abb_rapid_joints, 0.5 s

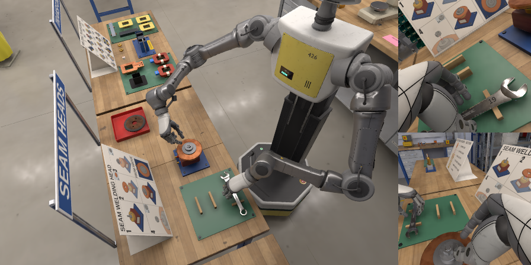R joints 27 52 -25 99 94 -63 2, 593 -248 166, -34 48 -81, 82 58 0, 8, tips 16 33 135, 16 67 135, 7 47 80, -11 43 72. L joints 27 34 -62 110 11 -63 59, 548 66 37, -2 -9 -100, -94 33 -1, 36, tips 14 -25 134, 25 -77 136, 6 -76 136, -11 -77 131. Torso joints 858. Base. Camera 927 370 1121, -35 -49 -80, -75 65 -7
T_ROB_R: MoveAbsJ [26.6,52.5,-25.0,99.4,94.2,-63.1,2.1], vmax, fine, tool0;
T_ROB_R: g_MoveTo 7.8;
T_ROB_R: Set_thumb [15.7,33.3,134.6];
T_ROB_R: Set_index [16.5,67.2,135.4];
T_ROB_R: Set_middle [6.6,47.4,80.3];
T_ROB_R: Set_ring [-11.0,43.1,71.6];
T_ROB_L: MoveAbsJ [27.1,34.4,-62.4,109.8,11.0,-62.9,58.8], vmax, fine, tool0;
T_ROB_L: g_MoveTo 35.6;
T_ROB_L: Set_thumb [14.3,-24.7,134.1];
T_ROB_L: Set_index [24.8,-76.5,135.8];
T_ROB_L: Set_middle [6.4,-76.5,135.5];
T_ROB_L: Set_ring [-11.2,-77.3,131.3];
Set_torso [857.9];
Set_base [0.0,0.0,0.0];

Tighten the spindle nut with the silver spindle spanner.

T_ROB_R: g_MoveTo 7.3;
T_ROB_R: Set_thumb [15.9,33.5,134.7];
T_ROB_R: Set_index [16.9,67.7,135.9];
T_ROB_R: Set_middle [6.2,46.5,80.3];
T_ROB_R: Set_ring [-11.0,43.1,71.7];
T_ROB_L: MoveAbsJ [26.4,33.5,-62.8,107.4,10.0,-61.1,58.5], vmax, fine, tool0;
T_ROB_L: g_MoveTo 35.8;
T_ROB_L: Set_thumb [14.2,-24.3,134.1];
T_ROB_L: Set_index [24.8,-76.8,135.8];
T_ROB_L: Set_middle [6.4,-75.5,135.0];
T_ROB_L: Set_ring [-11.2,-77.6,131.3];
Set_base [-0.1,0.1,0.0];
